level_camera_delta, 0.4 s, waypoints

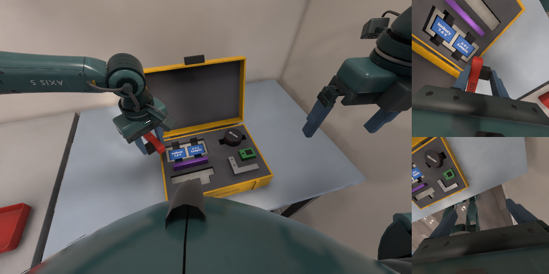R 246 233 216, 1 100 0, 100 -1 8, 110. L -148 383 291, -2 100 2, -72 0 -70, 43. Base. Head -5 50. Camera 506, 0 77 64, 100 0 0

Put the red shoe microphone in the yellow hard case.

R500500500 L560495469499448498489 B500500500
